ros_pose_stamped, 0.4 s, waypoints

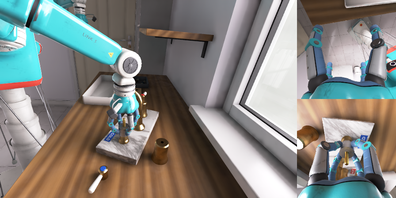R 261 -647 81, 0 0 -100, 14 99 0, 32, tips 0 -23 123, 24 0 124, 0 23 124, -22 0 123. L 412 74 298, 0 0 -100, 0 -100 0, 126, tips 0 73 123, 73 0 123, 0 -73 123, -73 0 123. Base. Camera 46 -966 379, 63 64 -44, 74 -67 9
right_pose: {position: {x: 0.2611, y: -0.6472, z: 0.0812}, orientation: {x: 0.072, y: 0.997, z: -0.002, w: 0.002}}
right_gripper: {position: 0.0323}
right_thumb: {thumb_x: 0.0000, thumb_y: -0.0226, thumb_z: 0.1234}
right_index: {index_x: 0.0238, index_y: 0.0000, index_z: 0.1242}
right_middle: {middle_x: 0.0000, middle_y: 0.0231, middle_z: 0.1236}
right_ring: {ring_x: -0.0222, ring_y: 0.0000, ring_z: 0.1234}
left_pose: {position: {x: 0.4121, y: 0.0741, z: 0.2985}, orientation: {x: -1.000, y: 0.000, z: 0.001, w: 0.000}}
left_gripper: {position: 0.1261}
left_thumb: {thumb_x: 0.0000, thumb_y: 0.0727, thumb_z: 0.1231}
left_index: {index_x: 0.0728, index_y: 0.0000, index_z: 0.1231}
left_middle: {middle_x: 0.0000, middle_y: -0.0728, middle_z: 0.1231}
left_ring: {ring_x: -0.0728, ring_y: 0.0000, ring_z: 0.1231}
base: {forward: 0.0000, left: 0.0000, turn_left: 0.000}

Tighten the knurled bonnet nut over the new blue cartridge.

right_pose: {position: {x: 0.2611, y: -0.6471, z: 0.0812}, orientation: {x: 0.053, y: 0.999, z: -0.003, w: 0.002}}
right_gripper: {position: 0.0147}
right_thumb: {thumb_x: 0.0000, thumb_y: -0.0041, thumb_z: 0.1124}
right_index: {index_x: -0.0061, index_y: 0.0000, index_z: 0.1051}
right_middle: {middle_x: 0.0000, middle_y: -0.0048, middle_z: 0.1067}
right_ring: {ring_x: 0.0046, ring_y: 0.0000, ring_z: 0.1065}
left_pose: {position: {x: 0.4123, y: 0.0741, z: 0.2985}, orientation: {x: -1.000, y: 0.000, z: 0.000, w: 0.000}}
base: {forward: 0.0001, left: 0.0000, turn_left: 0.000}
